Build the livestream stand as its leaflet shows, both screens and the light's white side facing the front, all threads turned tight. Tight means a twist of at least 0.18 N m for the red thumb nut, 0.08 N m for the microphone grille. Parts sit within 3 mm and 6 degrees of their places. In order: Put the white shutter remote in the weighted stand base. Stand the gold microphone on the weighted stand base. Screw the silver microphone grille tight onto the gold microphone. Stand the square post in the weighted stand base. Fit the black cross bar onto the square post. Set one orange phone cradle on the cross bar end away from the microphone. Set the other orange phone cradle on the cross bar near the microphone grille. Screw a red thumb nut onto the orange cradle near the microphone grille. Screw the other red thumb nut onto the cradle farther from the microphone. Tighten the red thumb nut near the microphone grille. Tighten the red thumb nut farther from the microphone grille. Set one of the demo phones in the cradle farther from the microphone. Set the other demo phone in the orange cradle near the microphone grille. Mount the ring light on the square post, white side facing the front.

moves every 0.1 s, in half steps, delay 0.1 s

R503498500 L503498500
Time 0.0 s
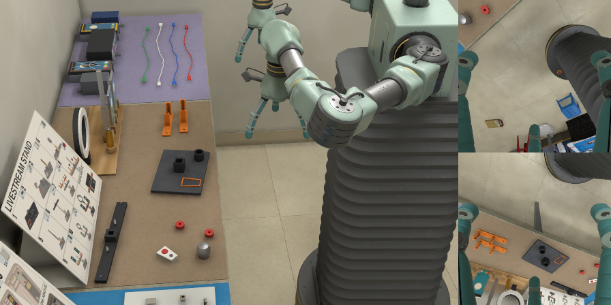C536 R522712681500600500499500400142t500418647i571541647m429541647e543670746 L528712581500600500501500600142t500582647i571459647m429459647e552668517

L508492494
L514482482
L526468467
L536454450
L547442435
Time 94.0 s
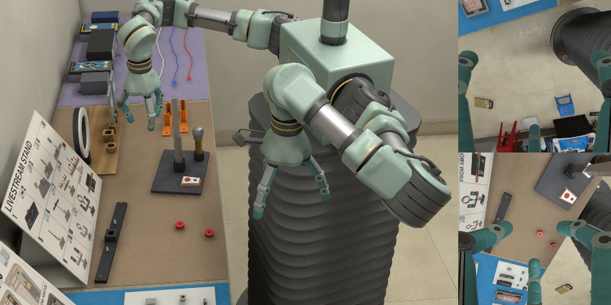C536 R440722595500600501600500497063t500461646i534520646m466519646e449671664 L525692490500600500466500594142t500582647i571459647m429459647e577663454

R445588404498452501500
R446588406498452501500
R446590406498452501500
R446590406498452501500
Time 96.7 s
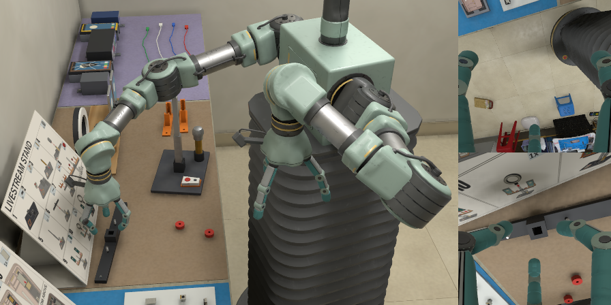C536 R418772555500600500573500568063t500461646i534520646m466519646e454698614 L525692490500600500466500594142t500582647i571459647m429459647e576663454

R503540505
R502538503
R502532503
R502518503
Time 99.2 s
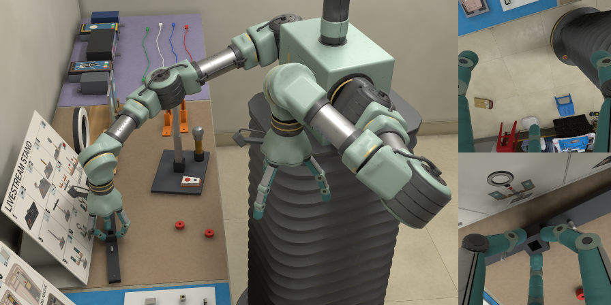C536 R418778555500600500573500568027t500480645i517507644m479513646e455701613 L525692490500600500466500594142t500582647i571459647m429459647e576663454

R505424507
R507400510t500521489i474494485m529477478
R512382516500502500500t500524487i472491482m533476474
R516368526t500527484i470489479m536475470
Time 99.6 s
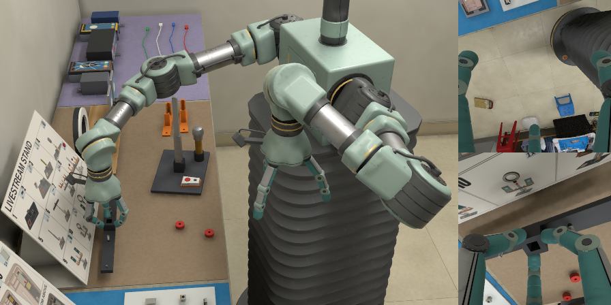C536 R418764555500600500573500568026t500480645i515508644m478512646e452692617 L525692490500600500466500594142t500582647i571459647m429459647e576663454

R522364538
R530366552499502498500e481424570
R536372565i471490480m535475471
R544384579
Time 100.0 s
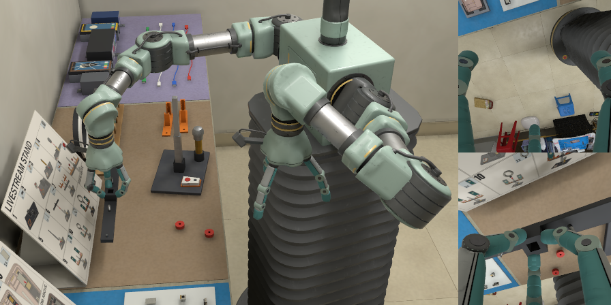C536 R422743562500600500574501567026t500480644i515508643m478512646e448679629 L525692490500600500466500594142t500582647i571459647m429459647e576663454

R549394590502502499500
R556404600
R560412605502504499500
R561420611t499526485i472489481
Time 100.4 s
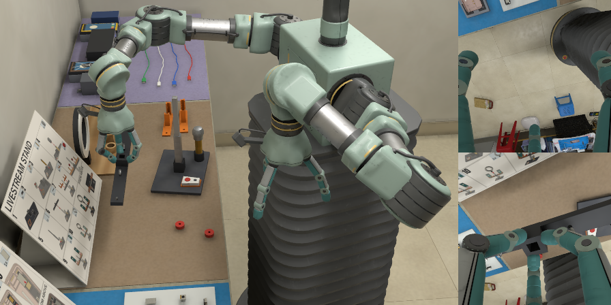C536 R430727577500600500575500566026t500480644i514509643m477512646e448669646 L525692490500600500466500594142t500582647i571459647m429459647e576664454

R561424614
R562430615499502498500
R563432617t499526485i473490482m536476470
R566436617500502500500
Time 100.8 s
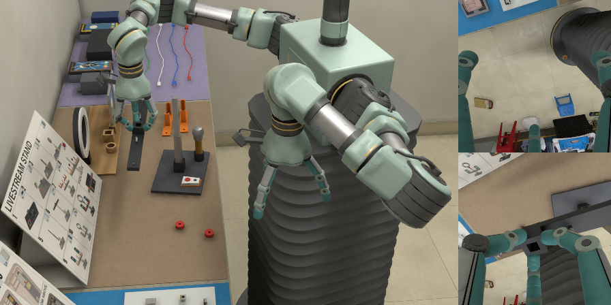C536 R440715596500600499576501565026t500480644i514509643m477512646e451662666 L525692490500600500466500594142t500582647i571459647m429459647e577664454

R567438619502502499500
R567442619
R567448619500502497500t499525485i474490483
R563466613
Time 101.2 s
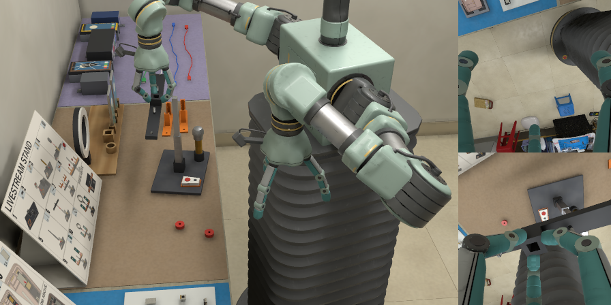C536 R450706615499600500576501564026t500480644i514509643m477512646e459658685 L525692490500600500466500594142t500582647i571459647m429459647e577664454

R556490603500502500500
R539518573500502500500t499525485i474490484m537476469
R524536541t499525485
R512534516t499525486
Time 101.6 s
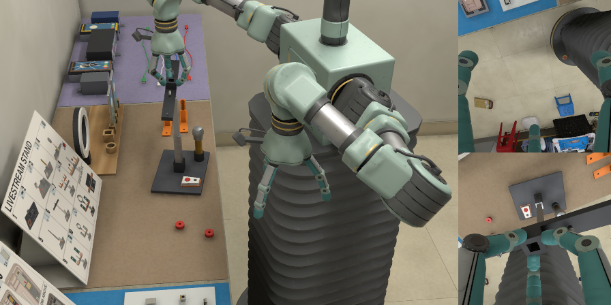C536 R457707629500600499577501564026t500480644i514509644m477512646e466660698 L525692491500600500466500594142t500582647i571459647m429459647e576664454

Rt499525486i474490484
Rt499525486
Rt499525486i475491485
Rt498525486
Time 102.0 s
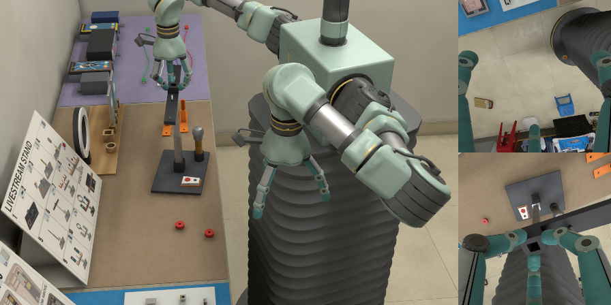C536 R458710629500600500577500564026t500480644i515509644m477512646e466662699 L524692490500600500466500594142t500582647i571459647m429459647e576664454

Rt498525486
R501498502500502500500t498525486m537475468
R501498502500504500500t498525486
R502498503502506499500t498525486i476491486
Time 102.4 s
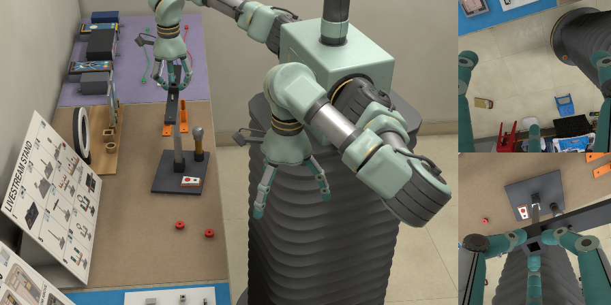C536 R458710629500600500578500563026t500480644i515509644m477512646e466662699 L525692490500600500466500594142t500582647i571459647m429459647e576664454

R503498505500506497500t498525486
R503498505499508498500t498525486
R503498505499508498500t498525486
R503496505500508500500t498525486i476492486
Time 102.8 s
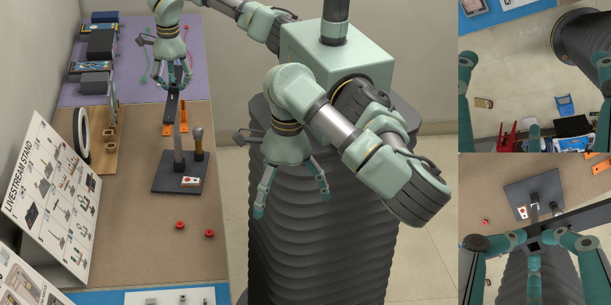C536 R458710630501600500580499560026t500480644i515509644m477512646e466663699 L525692490500600500466500594142t500582647i571459647m429459647e576664454

R503496505500506500500t498525486
R502496503499506498500t498525486
R504498502499506498500t498525486i477492487m537475467
R504500502499506498500t498525486
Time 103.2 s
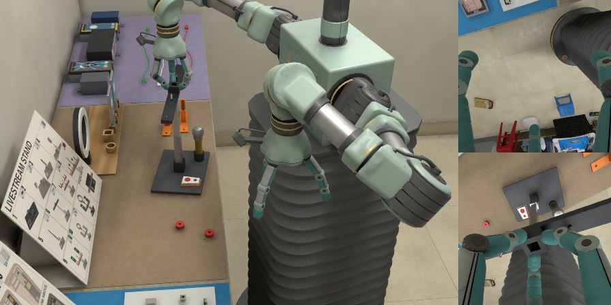C536 R458710630502600499582499557026t500480644i515509644m478512646e467663699 L525692490500600500466500594142t500582647i571459647m429459647e576664454

R504504502t498524486
R501508502t498524486
R501514502t498524486
R501518502t498524486m537475467
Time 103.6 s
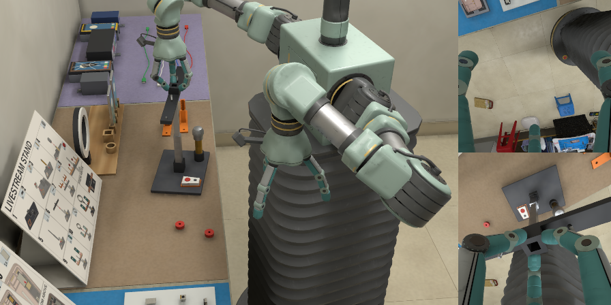C536 R458712630502600499583499555026t500480644i515509644m478512646e467664700 L525692490500600500466500594142t500582647i571459647m429459647e576664454

R504524502t498524487i478493488
R504528502t498524487
R501532502t498524487
R501536502t498524487
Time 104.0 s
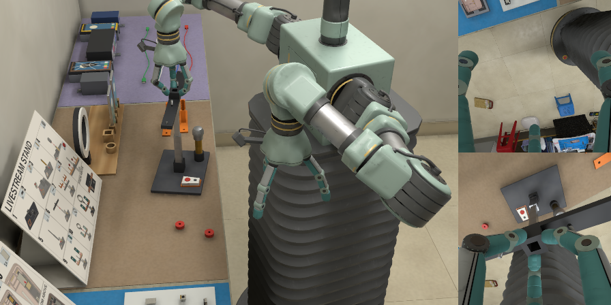C536 R458716630502600499583499555026t500480644i515509644m478512645e466666700 L525692490500600500466500594142t500582647i571459647m429459647e576664454

R501540502t498524486i477494488
R501546502t498525486
R502552503t498525486
R501556502t498525486
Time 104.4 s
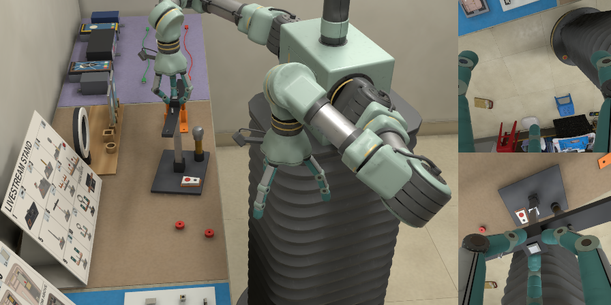C536 R458724631502600499583499555026t500480644i515509644m478512645e466670701 L525692490500600500466500594142t500582647i571459647m429459647e576664454

R501556502t498525486
R501554502t498525486
R501550502t498525486
R501546502t498525486
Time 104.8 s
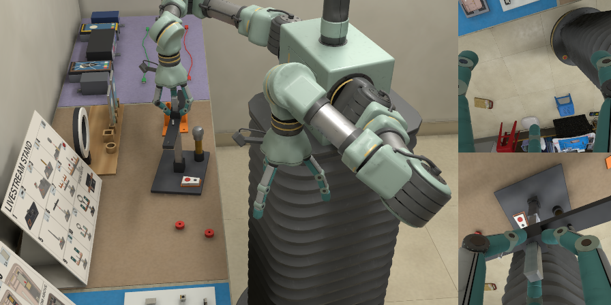C536 R458733631502600499583498555026t500480644i515509644m478512645e466675701 L525692490500600500466500594142t500582647i571459647m429459647e576664454

R501540502t498525486
R501536502t498525486i478495488
R502530503t498525486m536474466
R502526503t498524486
